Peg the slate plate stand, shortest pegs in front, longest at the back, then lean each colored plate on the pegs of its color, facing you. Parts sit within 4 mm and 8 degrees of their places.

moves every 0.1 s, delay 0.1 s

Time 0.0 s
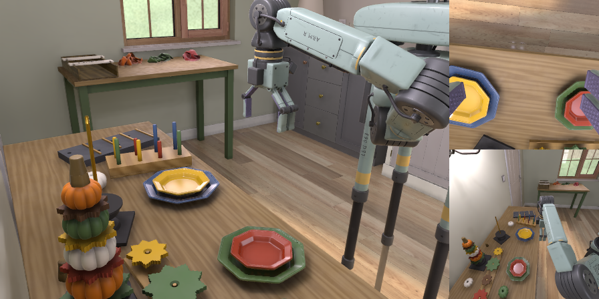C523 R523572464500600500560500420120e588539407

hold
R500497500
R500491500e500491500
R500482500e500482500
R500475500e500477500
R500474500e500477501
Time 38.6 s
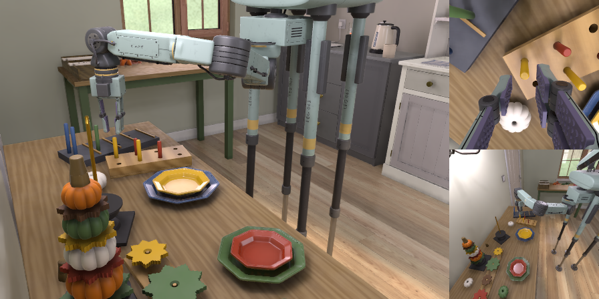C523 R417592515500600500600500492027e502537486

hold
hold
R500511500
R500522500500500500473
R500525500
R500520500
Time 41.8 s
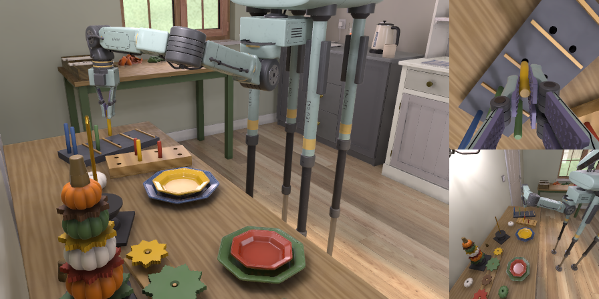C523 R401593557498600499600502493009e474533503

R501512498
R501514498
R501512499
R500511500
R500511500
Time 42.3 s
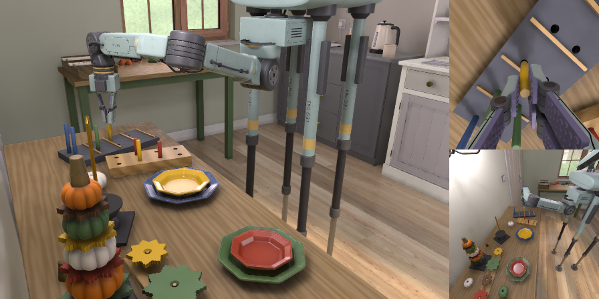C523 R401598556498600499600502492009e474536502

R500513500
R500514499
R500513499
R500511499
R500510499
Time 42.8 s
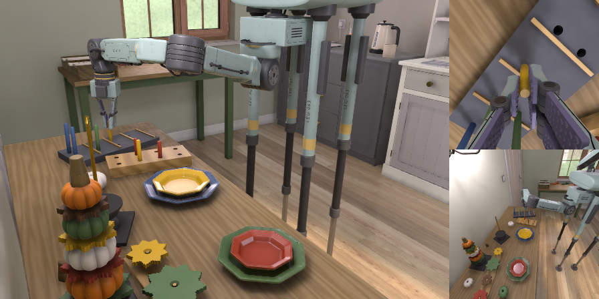C523 R401602556498600499600502492009e473537501

hold
hold
R500507499499500500513
R500504499499500500518
R500500500
hold
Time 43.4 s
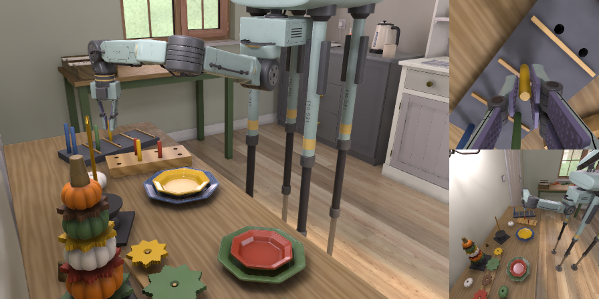C523 R401604556498600498600502492021e474537501

hold
R499499500
R500489500
R501476500
R503463496
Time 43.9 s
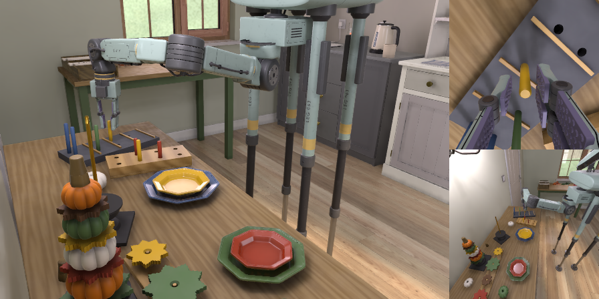C523 R401600556498600498600502492027e474535502

R506457490
R516462477501500499500
R526476466
R531489458
R532497457500500499500
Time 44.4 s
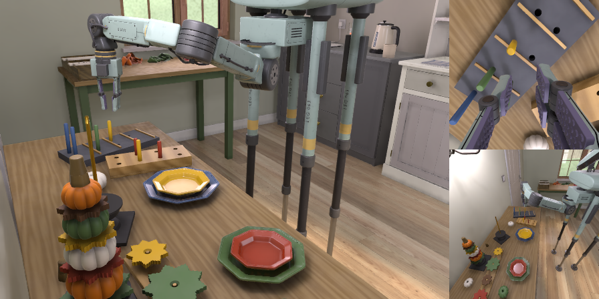C523 R410582545498600499600502492027e488528495

R533500456
R533500455
R533500455501500499500
R532503457501500498500
R529511461
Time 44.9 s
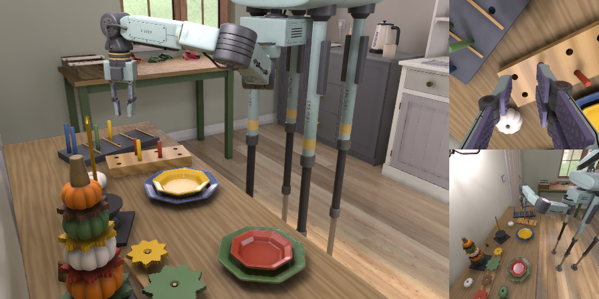C523 R425582524498600500600502492027e508531486

R524519467
R515523479
R506520491
R502512498
hold
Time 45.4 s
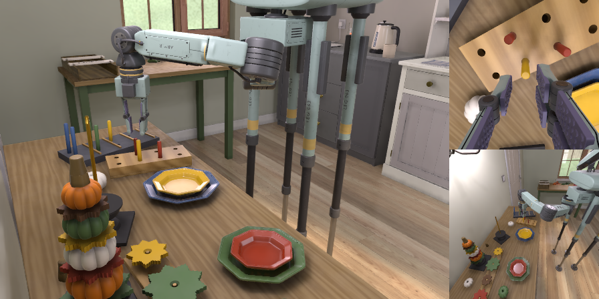C523 R436591510500600500600500492027e522537482

hold
R500500500
R500502500
R500512500
R499521500500500500473
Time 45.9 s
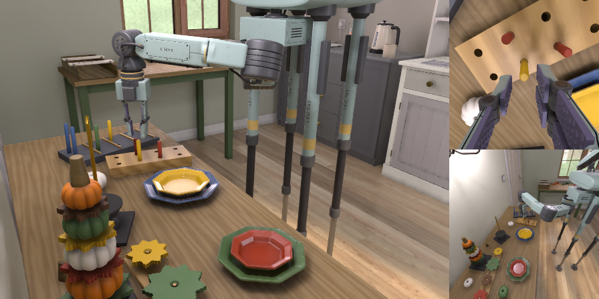C523 R436592509500600500600500492027e522538482

R499524500
R500519500
R500511501
R500504500
hold
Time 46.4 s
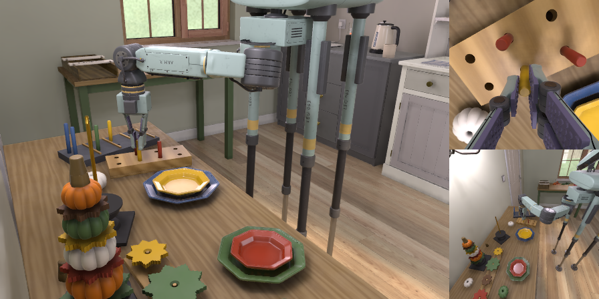C523 R436601509500600500600500492010e522542481

hold
hold
hold
R500491500
R500478500
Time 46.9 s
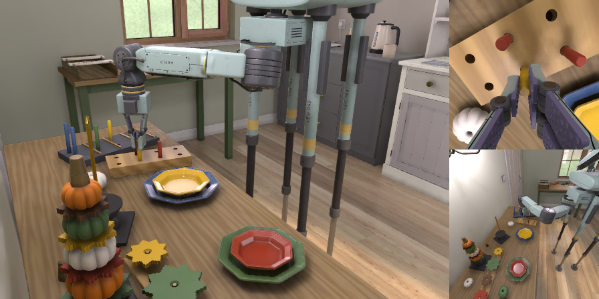C523 R436601509500600500600500492009e522542481

R500464501
R499456503
R494452509
R488455517
R480473529
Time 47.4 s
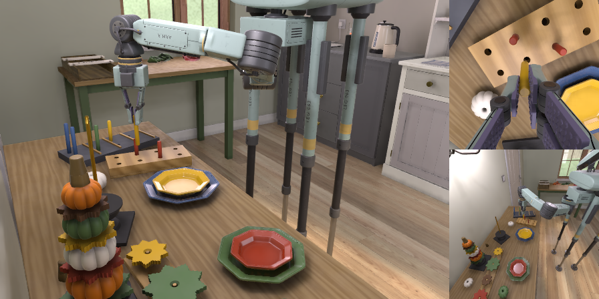C523 R433578513500600500600500492009e518531485

R474492539
R470505543499500501500
R469510544
R470513545
R472515542500500501500e459507514
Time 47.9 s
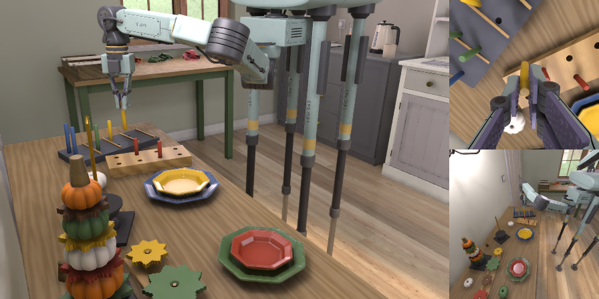C523 R418579535500600499600500492009e496528492

R475522537e462519510
R480529530500500501500e469521508
R488528518e482516504
R495521507500500501500
R499513502
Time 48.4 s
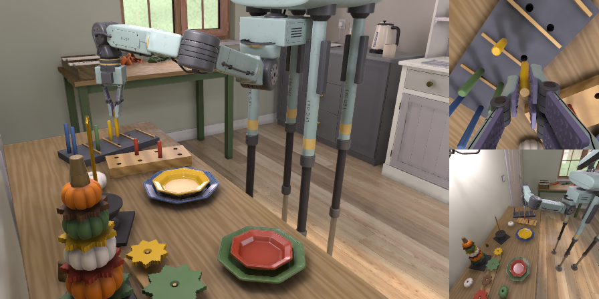C523 R410592549499600498600501493009e483535496

hold
hold
hold
hold
R500506499
R500512498
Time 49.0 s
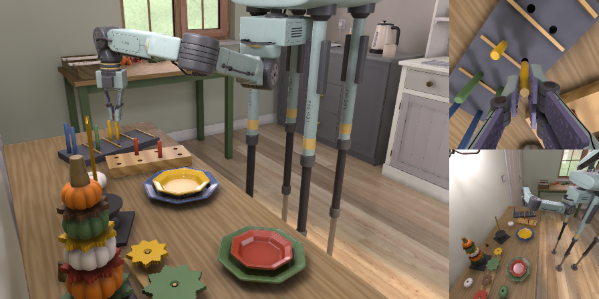C523 R410593549498600498600502492009e483536495

R500513499
R500510500
R500510500
R500511500
R500514499
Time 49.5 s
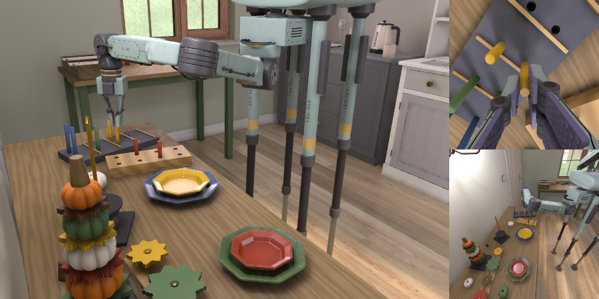C523 R410599548498600498600502492009e482539494

R500515499
R500514499
R500512499
hold
hold
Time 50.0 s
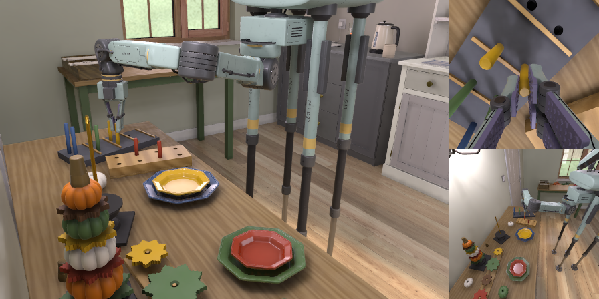C523 R410602548498600499600502492009e482540494

R500507499499500500512
R500504499499500500518
R500502500
hold
hold
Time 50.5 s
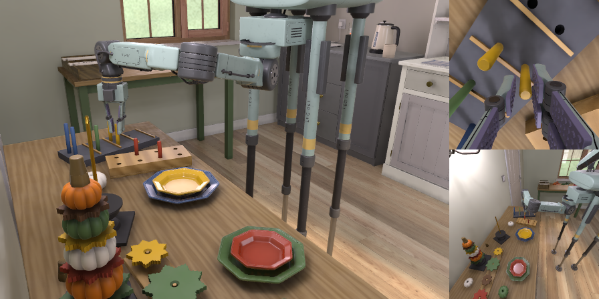C523 R410603548498600498600502492026e482540494

R500498499
R500489499
R500476499
R503463496
R508459490
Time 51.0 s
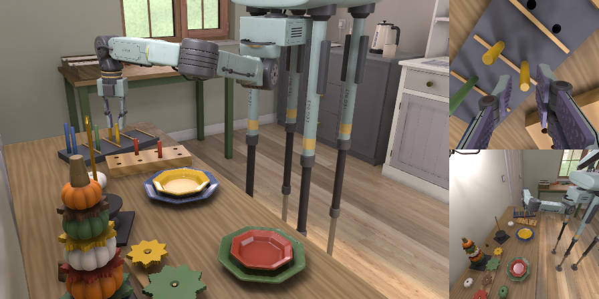C523 R410598548498600498600502492028e483538495

R519469476501500499500
R528484464
R533496458501500499500
R534502457501500499500
R530512463501500499500
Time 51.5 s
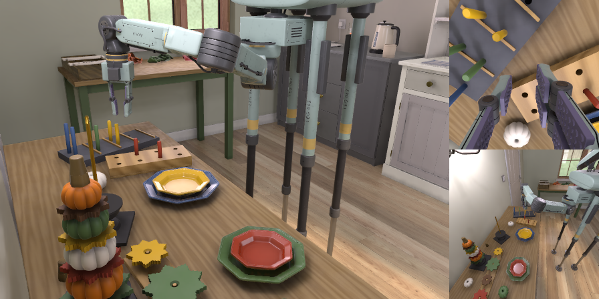C523 R422585532499600499600501492028e503534486

R525521469
R515525481
R506522492500500499500
R501512499
R500504500
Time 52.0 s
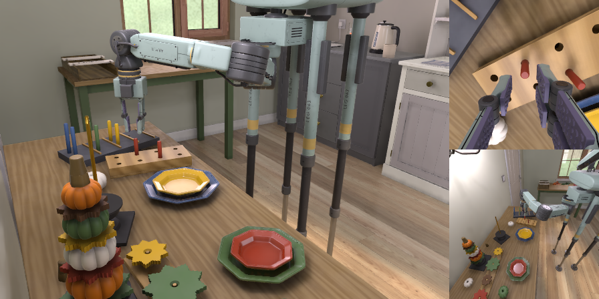C523 R431595521500600500600500492028e513540482

hold
hold
R500511500
R500522500500500500473
R500525500
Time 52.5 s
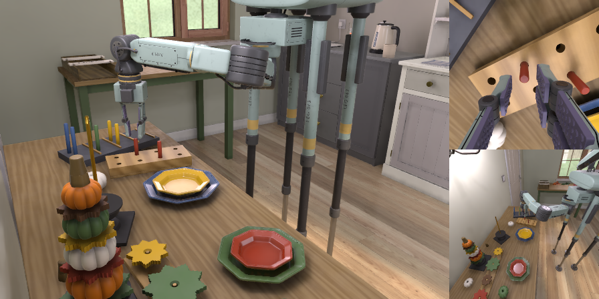C523 R431598521500600500600500492028e513541482

R500520500
R500512500
hold
hold
hold
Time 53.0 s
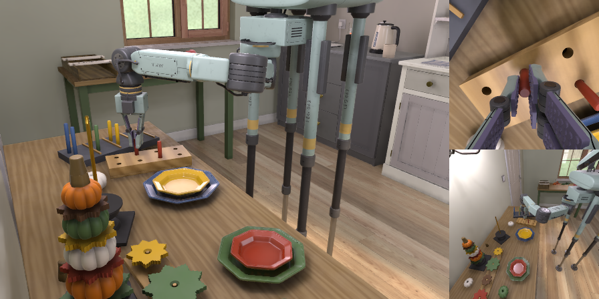C523 R431605521500600500600500492010e513545481

hold
R500491500
R500480500
R499469503
R497465509
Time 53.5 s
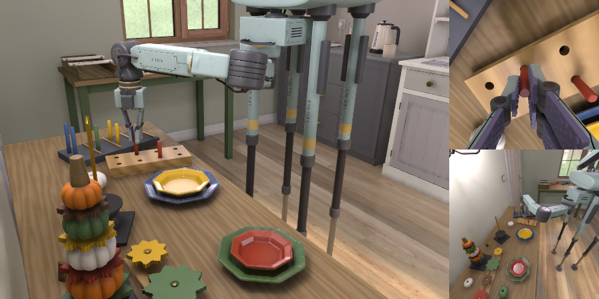C523 R431597521500600500600500492009e513541482

R491469522
R486478535
R484488544
R483495547
R482499547500500501500
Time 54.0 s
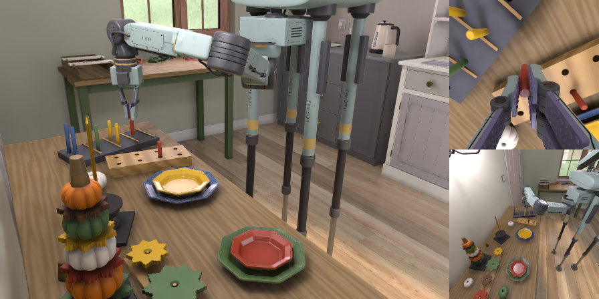C523 R424587540500600500600500492009e498534488

R482499547
R483499547499500501500
R483502545
R485511540
R488519532
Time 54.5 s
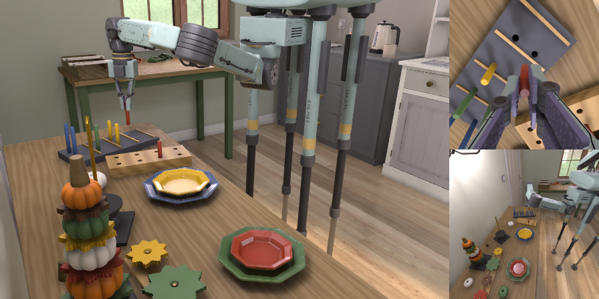C523 R415588564499600498600501492009e479531500

R493522519
R497519508
R499511502
hold
hold
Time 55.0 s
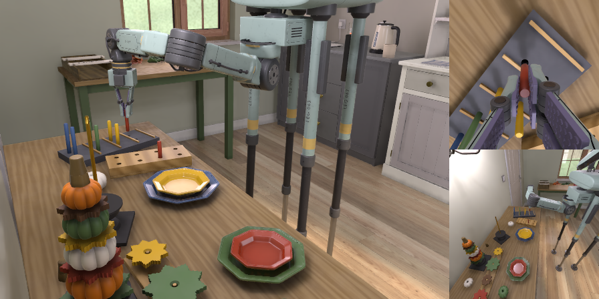C523 R413596569499600499600501492009e474534502

hold
R500506499
R500512499
R500513500
R500511500
R501511500
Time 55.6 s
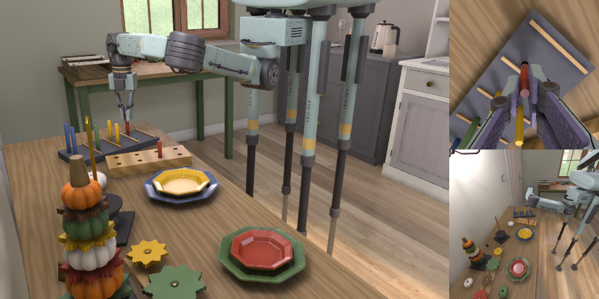C523 R413600569499600499600501492009e473536502

R500511500
R500513499
R500514499
R500513499
R500511499
